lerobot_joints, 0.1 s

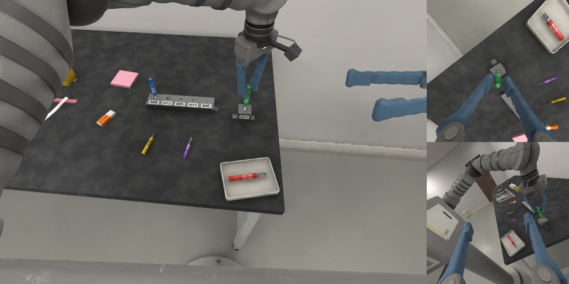R joints 14 38 23 119 -96 115 -57, 388 -248 295, 9 98 -19, 92 -15 -35, 124. L joints 106 -4 -117 64 144 -87 128, 577 -80 122, 0 0 -100, -68 74 0, 25. Camera 91 3 565, 56 2 -83, 3 -100 0
{"right_j1.pos": 14.1, "right_j2.pos": 38.0, "right_j3.pos": 23.5, "right_j4.pos": 118.8, "right_j5.pos": -95.8, "right_j6.pos": 115.5, "right_j7.pos": -56.7, "right_grip.pos": 100, "left_j1.pos": 106.2, "left_j2.pos": -4.3, "left_j3.pos": -117.2, "left_j4.pos": 64.1, "left_j5.pos": 143.6, "left_j6.pos": -87.1, "left_j7.pos": 128.1, "left_grip.pos": 20}

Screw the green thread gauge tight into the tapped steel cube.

{"right_j1.pos": 14.1, "right_j2.pos": 38.0, "right_j3.pos": 23.5, "right_j4.pos": 118.8, "right_j5.pos": -95.8, "right_j6.pos": 115.5, "right_j7.pos": -56.7, "right_grip.pos": 100, "left_j1.pos": 109.8, "left_j2.pos": -6.3, "left_j3.pos": -123.9, "left_j4.pos": 64.1, "left_j5.pos": 149.4, "left_j6.pos": -82.1, "left_j7.pos": 161.2, "left_grip.pos": 20}
